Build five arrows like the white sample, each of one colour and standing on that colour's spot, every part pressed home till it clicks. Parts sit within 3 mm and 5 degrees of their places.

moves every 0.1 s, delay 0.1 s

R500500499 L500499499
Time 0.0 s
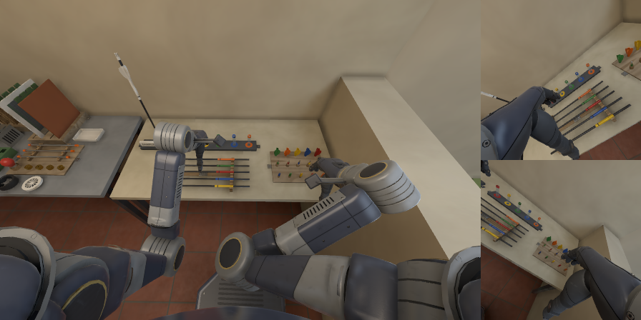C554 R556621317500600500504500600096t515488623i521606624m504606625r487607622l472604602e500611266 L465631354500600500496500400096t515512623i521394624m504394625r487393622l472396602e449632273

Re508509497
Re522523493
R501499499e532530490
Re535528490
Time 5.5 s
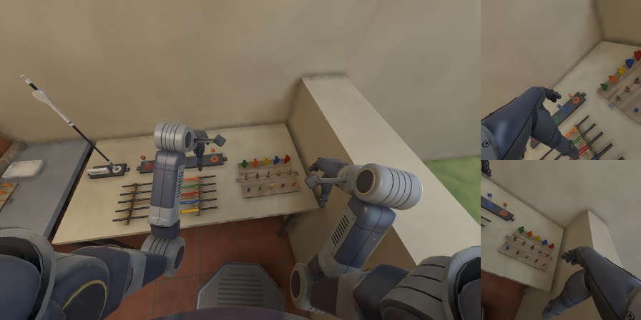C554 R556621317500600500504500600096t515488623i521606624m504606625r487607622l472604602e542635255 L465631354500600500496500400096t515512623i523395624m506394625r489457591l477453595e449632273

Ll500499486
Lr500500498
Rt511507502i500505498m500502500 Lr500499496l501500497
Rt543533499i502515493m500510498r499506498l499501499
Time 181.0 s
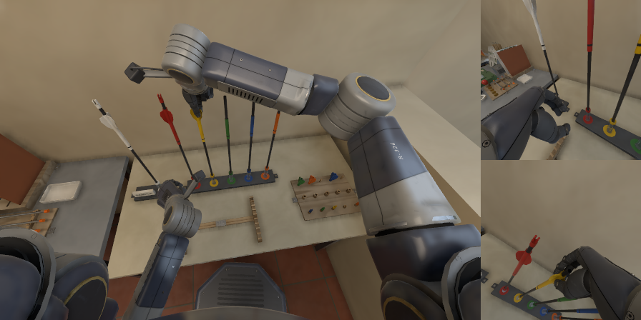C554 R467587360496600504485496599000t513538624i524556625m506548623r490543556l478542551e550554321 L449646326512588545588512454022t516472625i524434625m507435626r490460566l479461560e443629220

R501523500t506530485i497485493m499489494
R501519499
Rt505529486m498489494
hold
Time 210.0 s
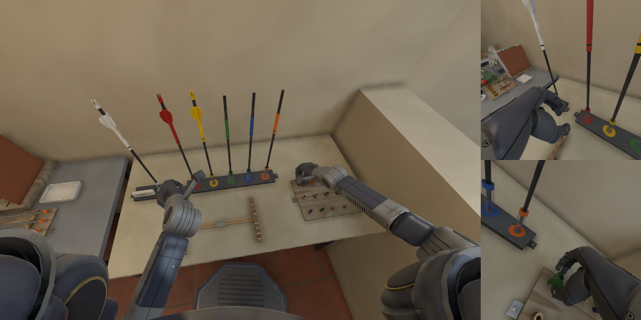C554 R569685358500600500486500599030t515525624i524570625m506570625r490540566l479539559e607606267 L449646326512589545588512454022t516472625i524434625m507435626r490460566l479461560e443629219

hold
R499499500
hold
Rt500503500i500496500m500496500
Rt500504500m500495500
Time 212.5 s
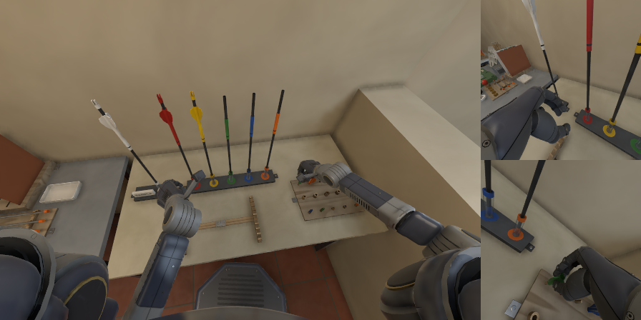C554 R569676358500600501486499599004t515535624i524554626m506554626r491540560l479540554e611601267 L449646326512589545588512454022t516472625i524434625m507435626r490460566l479461560e443629219

R493456496r499501498l500501498e511480502
R487454494e509482503
R483452493t500510497i499495498m500494497r499501498e507483505
R480451492t500511497m499493497r500501498l500501499e506483508
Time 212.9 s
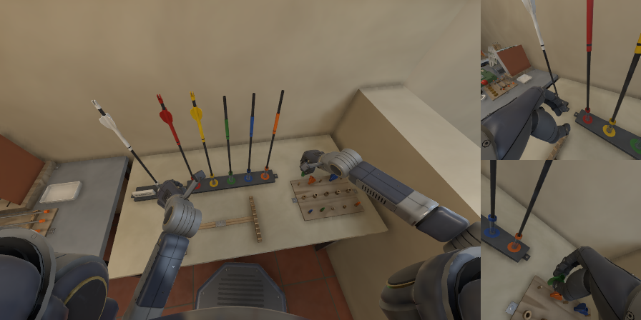C554 R566659357500600501486499599004t515535624i524554626m506554626r490540558l479541553e614595267 L449646326512589545588512454022t516472625i524434625m507435626r490460566l479461560e443629219

R478452492t500512497e505482511
R477453491r500501499e502481515
R476453491m500494497r500502499l500500499e501480517
R475454491i499494498e498480520
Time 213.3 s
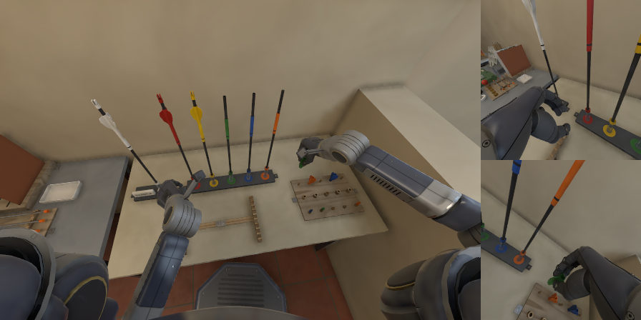C554 R557638354500600501486499599004t515535624i524554625m506553626r490541557l478542552e617587271 L449646326512589545588512454022t516472625i524434625m507435626r490460566l479461560e443629219

R474454492e496479523
R473454492e494477525
R472455491e490477527
R472456491t501510497i498496498m500495497e490474526
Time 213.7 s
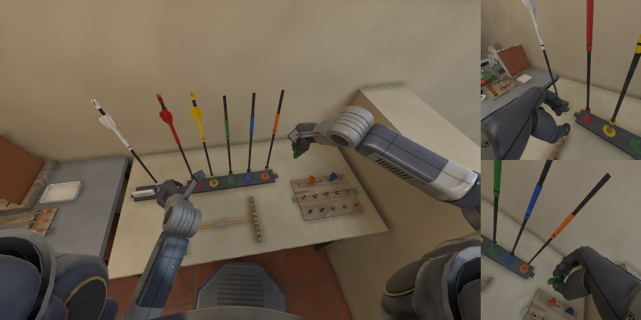C554 R545615350500600501486499599004t515535625i525554625m506553626r490543556l478542551e614575283 L449646326512589545588512454022t516472625i524434625m507435626r490460566l479461560e443629219

R472456491t501511496i498495498m500494497e485472528
R472455491t501510496i498496498e482473528
R471455491t500509497m499495497e480471527
R472456491t500508498m499495498e478468524
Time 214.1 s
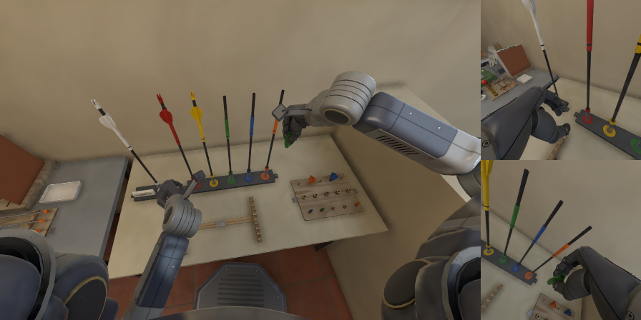C554 R534598347500600501486499599004t515535624i524554625m507553626r490543556l478542551e610566292 L449646326512589545588512454022t516472625i524434625m507435626r490460566l479461560e443629219

R472456491499499500500i499496499e477469522
R472455492e475469520
R471456493m500496498e472468518
R469457497
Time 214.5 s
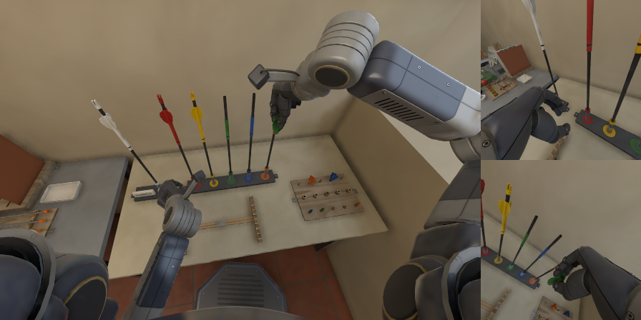C554 R522579343500600500485500599004t515534624i524554626m506553626r490543556l478542551e600552302 L449646326512589545588512454022t516472625i524434625m507435626r490460566l479461560e443629219

R467459502
R465465510
R463472519
R464482529e461485511
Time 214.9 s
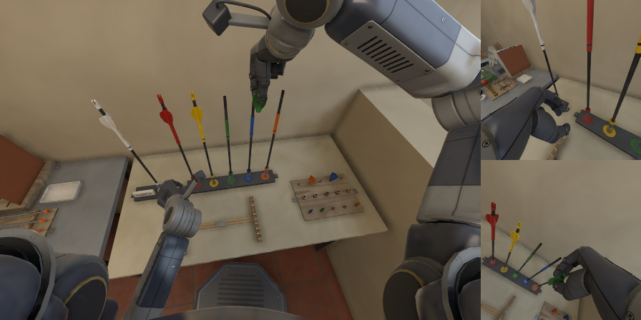C554 R508561345500600500485500599005t515534624i524554626m507554626r490543556l478542551e584539310 L449646326512589545588512454022t516472625i524434625m507435626r490460566l479461560e443629219

R467490535t501510497m499495498e464491509
R472496534t501511497i499495498e467497508
R478499528t501512496i499494498m499494497
R486504518
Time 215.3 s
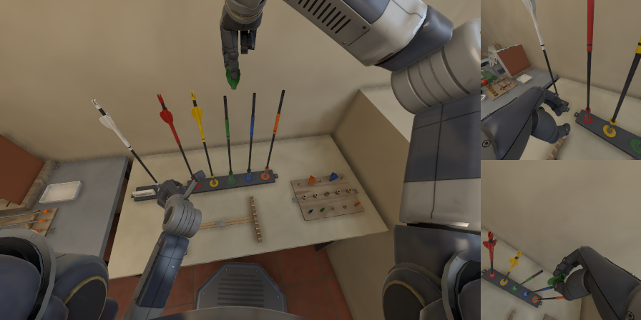C554 R493556359500600499485501599004t515535624i524554626m506554626r490543556l478542551e567534314 L449646326512589545588511454022t516472625i524434625m507435626r490460566l479461560e443629219

R493508509
R498506503t500509497i499495498
R501502500t500507498i499496498m500496498
hold
